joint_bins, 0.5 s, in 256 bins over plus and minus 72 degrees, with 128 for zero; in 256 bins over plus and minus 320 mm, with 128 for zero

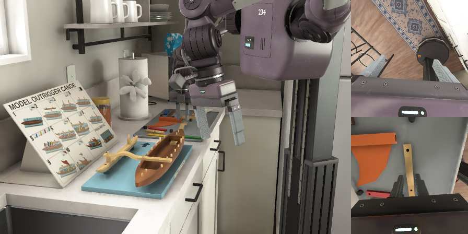R joints 89 120 -121 116 -60 -13 26, 188 -498 50, 0 0 -100, -84 55 0, 26. L joints 131 50 -141 104 -80 23 144, 426 348 233, -18 12 -98, 19 -97 -16, 110. Torso joints 890. Base. Camera 803 1086 487, -33 -91 -25, -94 34 0

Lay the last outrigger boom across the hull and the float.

128 124 120 124 137 127 128 61 128 128 128 128 128 128 128 255 128 128 128 128
